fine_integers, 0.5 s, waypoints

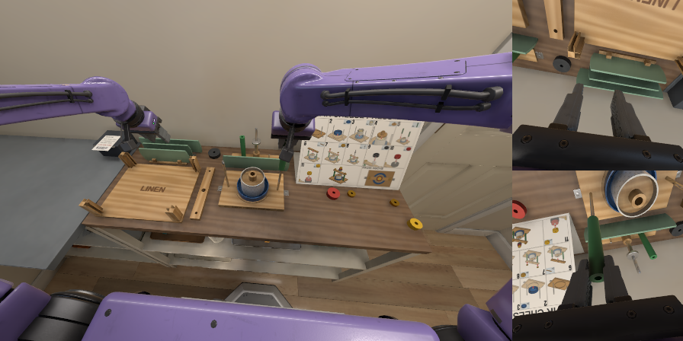R 507 -51 269, 41 0 -91, 0 100 0, 21. L 554 370 224, 42 0 -91, 0 100 0, 40. Base. Camera 126 6 603, 63 5 -78, 8 -100 0
50736,-5149,26928,-56,27181,23,2053,55424,36962,22374,-10,27061,-4,4002,0,0,0

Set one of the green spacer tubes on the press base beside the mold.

50783,-5125,18452,-55,27177,26,1068,55415,36953,22380,-10,27060,-3,4002,12,1,3
